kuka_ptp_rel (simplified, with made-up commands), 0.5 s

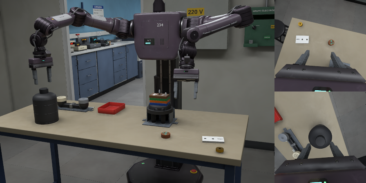R joints 114 42 -134 54 -77 30 -151, 584 -456 215, 1 0 -100, 94 -34 0, 65. L joints 111 60 -120 116 -62 -19 -30, 519 272 167, 43 6 -90, 14 -99 0, 74. Torso joints 733. Base. Camera 1794 584 501, -90 -38 -23, -38 92 -3

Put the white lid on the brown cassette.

R: PTP_REL {A1 0.09, A2 0.08, A3 0.01, A4 0.11, A5 -0.03, A6 -0.04, A7 0.00}
L: PTP_REL {A1 -5.19, A2 -10.58, A3 0.60, A4 -15.06, A5 -9.71, A6 0.18, A7 32.24}
